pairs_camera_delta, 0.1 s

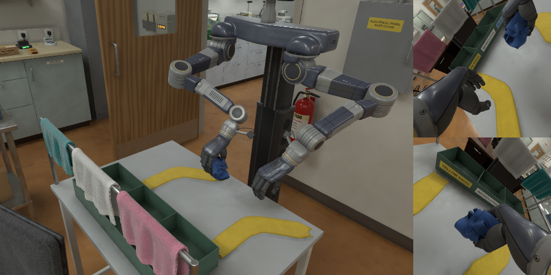R 32 128 1206, -6 89 44, -78 23 -58, 31, tips 16 20 125, 21 65 126, 4 66 125, -13 60 122, -27 62 109. L 204 184 1046, -4 89 46, 98 -6 19, 40, tips 15 -20 125, 21 -74 125, 4 -74 125, -12 -75 121, -27 -77 109. Base. Camera 794, 4 -89 -46

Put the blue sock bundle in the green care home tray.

R: position x=+0 y=+0 z=+0 grip=-6 thumb thumb_x=-1 thumb_y=+4 thumb_z=+0 index index_x=+0 index_y=-3 index_z=+0 middle middle_x=+0 middle_y=-2 middle_z=+0 ring ring_x=+0 ring_y=-3 ring_z=+0 little little_x=+0 little_y=-3 little_z=+0 | L: position x=+0 y=+0 z=+0 grip=+1 thumb thumb_x=+0 thumb_y=+0 thumb_z=+0 index index_x=+0 index_y=+0 index_z=+0 middle middle_x=+0 middle_y=+0 middle_z=+0 ring ring_x=+0 ring_y=+0 ring_z=+0 little little_x=+0 little_y=+0 little_z=+0 | base forward=+0 left=+0 turn_left=+0.0
